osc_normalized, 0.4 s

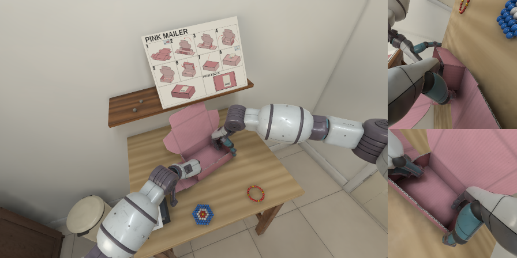R 783 -141 823, -23 -20 -95, 87 40 -29, 83, tips 22 6 153, 30 108 155, 6 111 155. L 766 71 803, 61 4 -79, -8 100 -2, 0, tips 17 -49 152, 25 -66 155, 6 -65 154. Base. Camera 293 122 1551, 68 -16 -71, -33 -94 -11

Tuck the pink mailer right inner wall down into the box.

[-0.036, -0.050, 0.089, -0.151, 0.352, 0.091, -0.37, -0.003, -0.010, -0.002, 0.000, -0.006, 0.000, -0.003, -0.010, -0.006, 0.000, 0.000, 0.000, 0.000, 0.000, 0.000, 1.00, 0.000, 0.000, 0.000, 0.000, 0.000, 0.000, 0.000, 0.000, 0.000, 0.000, 0.000, 0.000]
